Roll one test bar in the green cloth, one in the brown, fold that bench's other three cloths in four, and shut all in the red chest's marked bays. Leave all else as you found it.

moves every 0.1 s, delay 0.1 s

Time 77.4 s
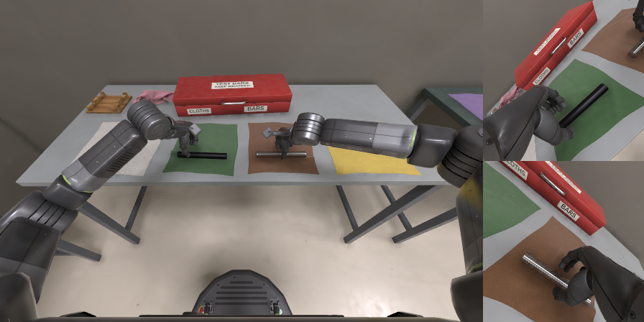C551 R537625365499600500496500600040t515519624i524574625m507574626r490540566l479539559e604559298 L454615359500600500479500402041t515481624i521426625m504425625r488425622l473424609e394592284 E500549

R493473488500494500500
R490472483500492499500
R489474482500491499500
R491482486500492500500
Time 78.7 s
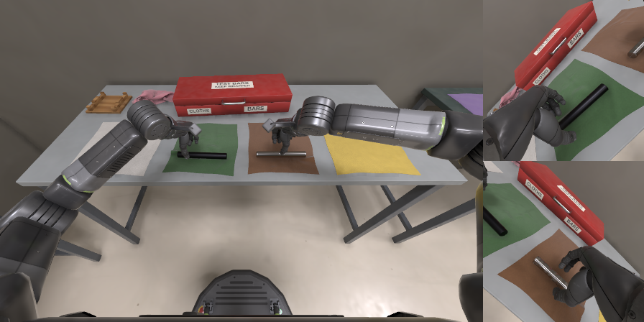C551 R532611358499600500482500598040t515519624i524574625m507574626r490540566l479539559e607551296 L454615359500600500479500402051t515494625i519410627m505445610r489443612l474434607e394592284 E500549

Lm501502483r501504472l501510467
Lm500500493r501500491l500501484
Lt500501500r501500498
Lr500500498l501500498
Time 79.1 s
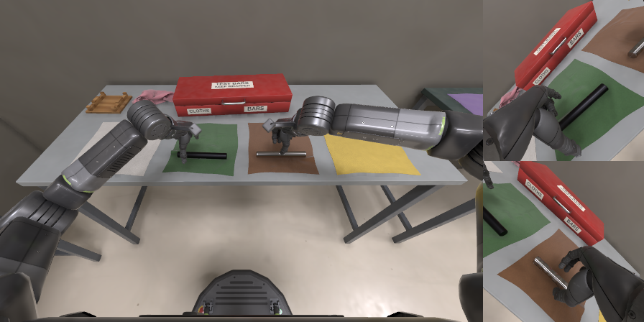C551 R532611358499600500482500598040t515519624i524574625m507574626r490540566l479539559e607551296 L454615359500600500479500402072t515512623i515394624m506456576r490460569l478461564e394592284 E500549

Rt500499500i499502500m499499499 Ll501500498
Rt500492502i498510502m499490495 Lr500500498
Rt500481501i496521501m498478480 Lr500500498l500500498
Rt500474499i495526499m500472461 Lr500500499
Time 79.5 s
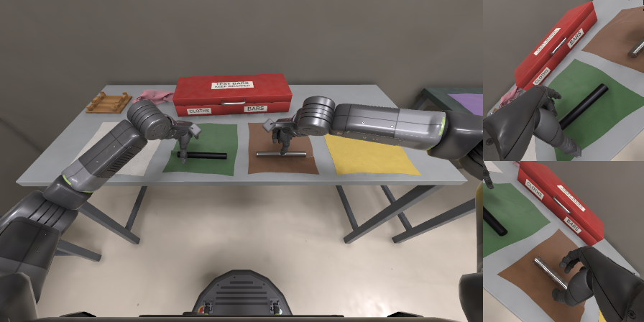C551 R532611358499600500482500598045t515514626i523581627m506567622r490540566l479539559e607551296 L454615359500600500479500402072t515512623i515394624m506456574r490460567l479462561e394592284 E500549

Rt500477497i494520496m501482458
Ri495510497m501494474 Ll500500499
Rm500499490
Rm500500496
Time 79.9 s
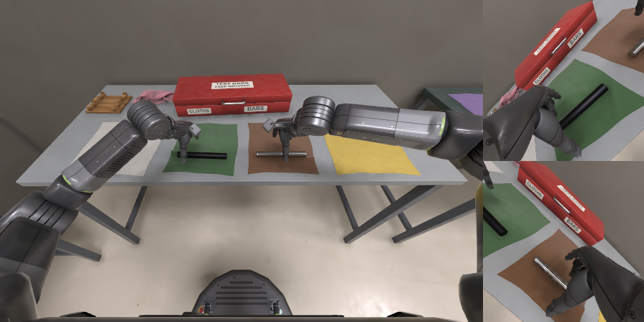C551 R532611358499600500482500598071t515488623i516605624m506544577r490540566l479539559e607551296 L454615359500600500479500402072t515512623i515394624m506456574r490460566l479461560e394592284 E500549

hold
Rt500502501i500498501 Lt500498501i500503501
R498499498500498500500 L499499498500501500500
R496499498500497500500t500505501i500496501 L497499498500503500500t500496501i500504501
R493499497500495500500i500497501 L495499498500505500500
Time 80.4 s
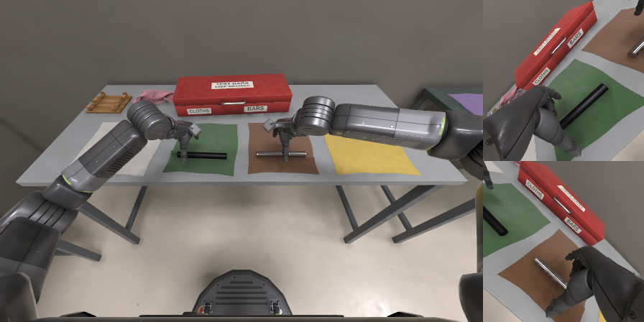C551 R532611358499600500481500598070t515489623i515604624m506544574r490540566l479539559e607551296 L454615359500600500479500402070t515511623i515396624m506456574r490460566l479461560e394592284 E500549

R489499497500492500500t500504501 L494499497500507500500t500496501i500504501
R486500496500490499500t500501501i500496501 L492499495500509500500t500496501i500506501
R484500495500488500500t500509502i500488502m500500499r500500499l500500499 L491499495500511499500t500488503i500514503m500500498r500500498l500499498
R481499494500487500500t500501500i500499500m500499500r500501500l500500501 L489499495500513499500t500497500i500502500m501500500r500499500l501500500
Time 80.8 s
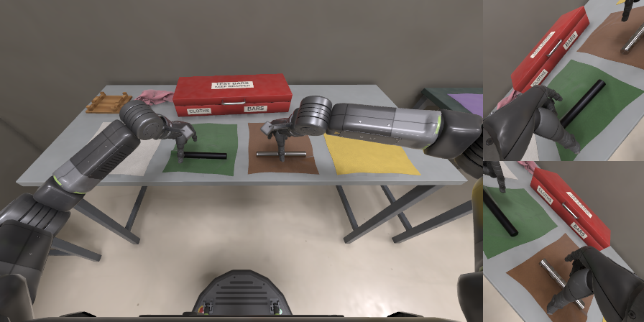C551 R527611357500600500470500595064t515494625i515600625m506544574r490540566l479539559e605551297 L452615358500600500469500405063t515506624i515402625m506456574r490460566l479461560e391591282 E500549

R480499493500486500500t500501499i500498499m500500501r500500501l500500501 L489499494501514500500i500501499m500500501r500500501
R479499493500484500500t500500499m500500501r500500501 L488498494501514500500i500498498m500500501r500500501l500500501
R478500493500484500500t500502499i500497499 L488498494500515500500t500500499i500502499
R478500494500484500500t500504500i500497500 L489499494500516500500t500497500i500502500
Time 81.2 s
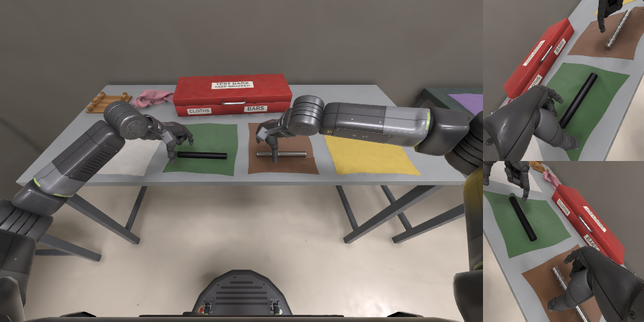C551 R519612354500600500450500587057t515497625i515594626m506544574r490540567l478539560e602551300 L447615356500600501450501413056t515503625i515407626m506456574r490460566l479461560e386588277 E500549

R477500493500483500500t500504500i500495500e489497507 L489499494500516500500t500496500i500504500
R478499493500483500500t500505500e489497507 L490499494500516500500t500496500
R479499494500484501500t500504500i500495500e488499507 L491499495500516500500t500496500i500505500
R480500494500485501500t500504500 L492499495499515500500t500497500
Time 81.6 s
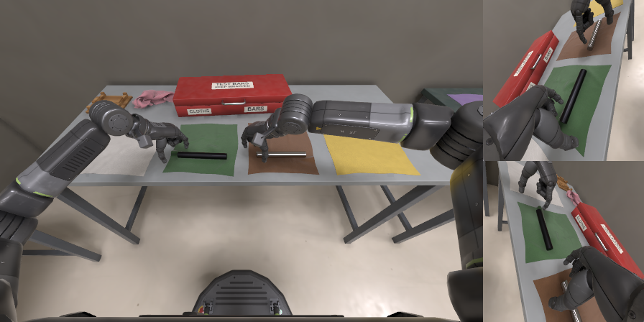C551 R509612352501600500430501571049t515502625i515589625m506544574r490540567l478539560e597551303 L442615354500600501431501428050t515499625i515411625m506456574r490460566l478461560e382586275 E500549

R482500494500485500500t500504500i500495500 L493498495500514500500t500497500i500505500
R482503493500485500500t500504500 L495501495500515500500t500497500
R482505493500485501500t500504500i500495500e486499507 L495503495500516500500t500494500i500505500
R488505495500490501500t500504500i500496500e485476506 L495506496500517500500t500497500i500504500
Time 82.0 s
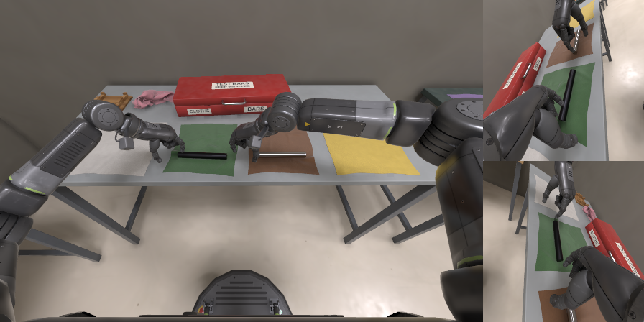C551 R500613349501600500415501553042t515507624i515584625m506544574r490540567l478539560e591552306 L439616352500600500416500446044t515495625i515416625m506456574r490460566l478461560e382585275 E500549

Rt500504500e490473503 L496508496500516500500t501486499i501516498m500500498r500500498l501500498
R501498500t500504500 L499504497500509500500t500499500i500501500m500501500r500500499l501500500
R502500499500500500500t500502500i500497500r500500499 L501501498t500497500m500500501r500500501
Rt501509499i501489499m500500498r500500498l501500498 Lm500500501r500500501l500500501
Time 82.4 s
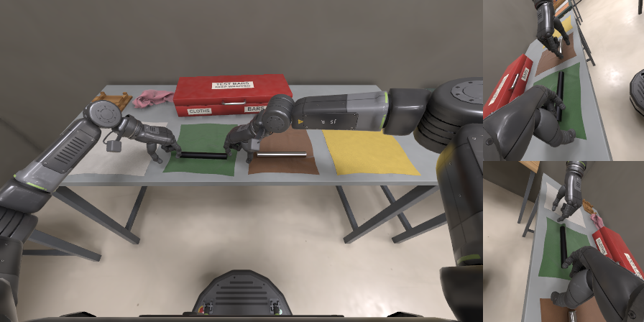C551 R497614348500600500411500545035t515512624i515580625m506544574r490540567l478539560e587544308 L437619350501600500407501464029t515485624i516427624m506457573r490460565l479461559e383586276 E500549

Rt500502500i500498500m501500500r500500499l501500500 Lt500499500
Rt500499500i499504500
Rm500500501r500500501
L501499499
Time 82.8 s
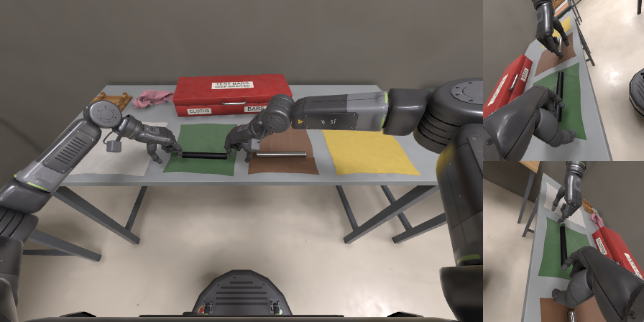C551 R497614349500600500411500545030t515516624i515577625m507544574r490540565l479539560e587544308 L437619350501600500407501464033t515486625i515420625m506457575r490460566l479461560e383586276 E500549

Ri500501500 L502499499
hold
hold
hold
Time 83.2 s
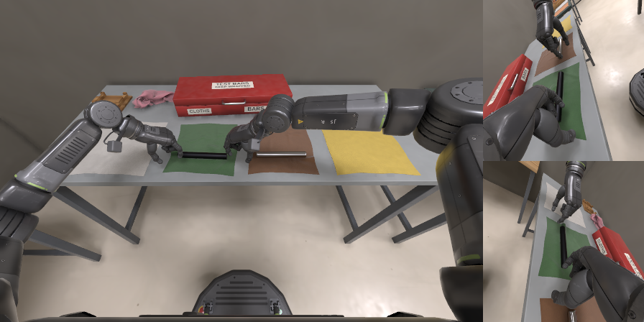C551 R497614349500600500411500545033t515514624i515580625m506544574r490540566l479539560e587545308 L437619350501600500407501464033t515486625i515420625m506457575r490460566l479461560e383586276 E500549

R501498498
R500498497499501501500
R498499494497502503500
R495499491494502505500
R493498488492503506500e501503500
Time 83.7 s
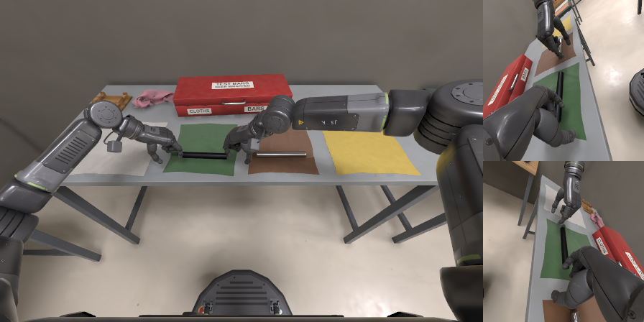C551 R496614347497600496412499547033t515514624i515580625m506544574r490540566l479539560e588545307 L437619350501600500407501464033t515486625i515420625m506457575r490460566l479461560e383586276 E500549

R491497485490505508500e500500500
R489495482488506510500e503503499
R488493480486507511500e505504498
R487492478483508512500e503506499
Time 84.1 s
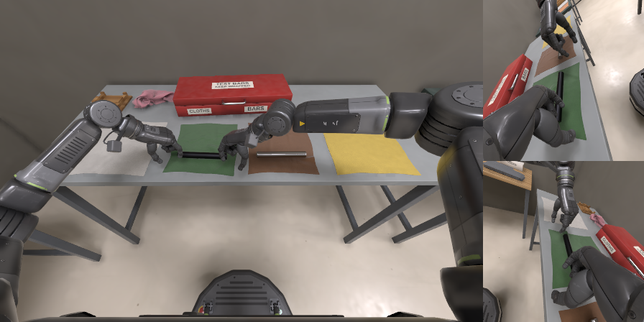C551 R491613340484597481416496554033t515514624i515580625m506544574r490540566l479539560e589546307 L437618350501600500407501464033t515486625i515420625m506457575r490460566l479461560e383586276 E500549

R486488478480509514500e505506498
R485486478478511515500e505509498
R485483479477512516500e507509497
R486481481475513516500e507509497
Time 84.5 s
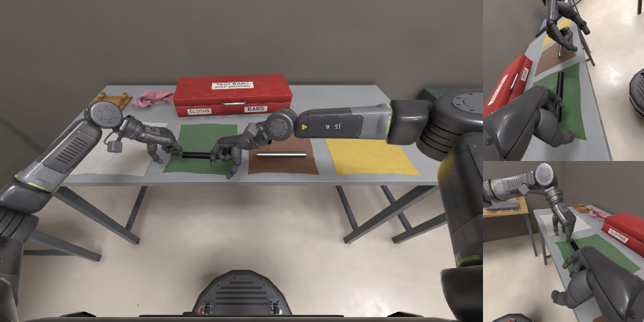C551 R483607330460581458426498567033t515514624i515580625m506544574r490540566l479539560e591549306 L437619351501600500407501464033t515486625i515420625m506457575r490460566l479461560e383586276 E500549

R487478484472515516500e506510497
R488476488470516516500e508512496
R490476492469517516500e508511496
R493477496466519516500e507510496
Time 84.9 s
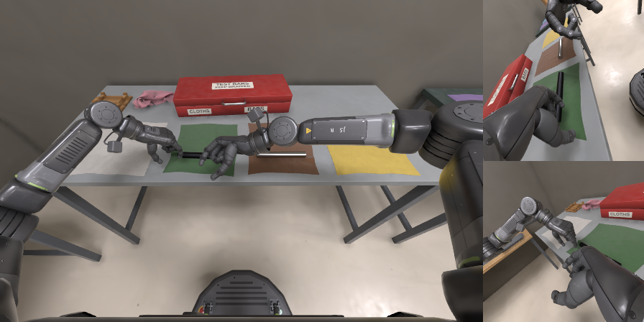C551 R476597323433547442441514580033t515514624i515580625m506544574r490540566l479539560e594552305 L437619351501600500407501464033t515486625i515420625m506457575r490460566l479461560e383586276 E500549

R496478501464520515500e508510495
R499481505463520514500e510511494
R503485509462520513500e509512494
R506491512461521512500
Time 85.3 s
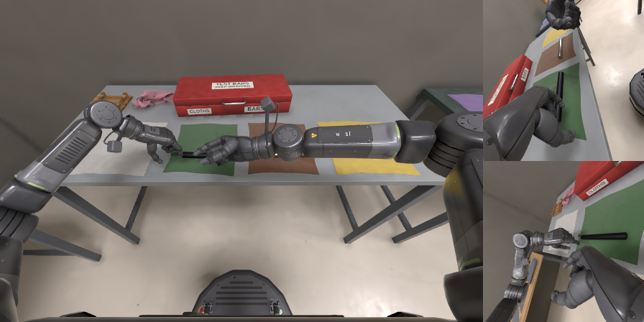C551 R473586325411500454460548578033t515514624i515580625m506544574r490540566l479539560e597556303 L437619351501600500407501464033t515486625i515420625m506457575r490460566l479461560e383586276 E500549

R508497514459521510500
R511504515457522509500
R513510516456522508500e507510494
R515516519454524508500
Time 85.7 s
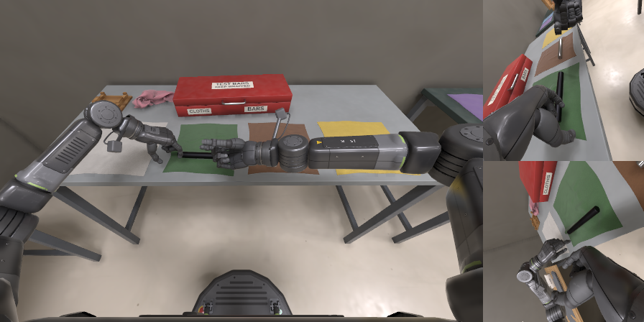C551 R477585333405469497471584546033t515514624i515580625m506544574r490540566l479539560e601560300 L437619351501600500407501464033t515486625i515420625m506457575r490460566l479461560e383586276 E500549

R515522521451526507500
R515527524448528507500e498509500
R515530526445532508500e493511503
R513530525446534509500e490510505
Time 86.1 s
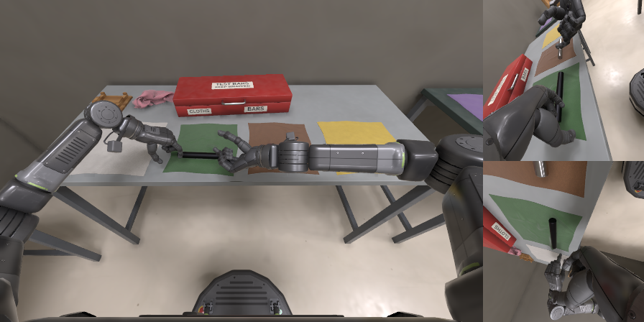C551 R484596346419480556468594488033t515514624i515580625m506544574r490540566l479539560e601565299 L437619351501600500407501464033t515486625i515420625m506457575r490460566l479461560e383586276 E500549

R511526522450534509500e486509507
R509521517455532509500e485508507
R507519511458532509500e485508507
R504515507460531509500
